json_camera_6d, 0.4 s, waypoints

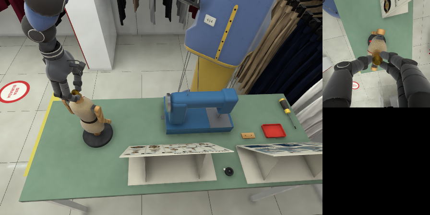R -329 -61 697, -3 57 82, -20 80 -56, 16, tips 0 -20 176, 15 18 177, -15 19 177. Base. Camera 904, 3 -57 -82
{"arm": {"position": [-0.329, -0.061, 0.697], "rotation": [0.978, 0.186, -0.089, -0.204, 0.803, -0.560], "gripper": 0.016, "thumb": [0.000, -0.020, 0.176], "index": [0.015, 0.018, 0.177], "middle": [-0.015, 0.019, 0.177]}, "base": [0.000, 0.000, 0.000]}

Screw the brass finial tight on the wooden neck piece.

{"arm": {"position": [-0.328, -0.059, 0.695], "rotation": [0.581, 0.684, -0.442, -0.813, 0.463, -0.353], "gripper": 0.001, "thumb": [0.000, 0.004, 0.165], "index": [0.015, 0.002, 0.170], "middle": [-0.015, 0.000, 0.169]}, "base": [0.000, 0.000, 0.000]}
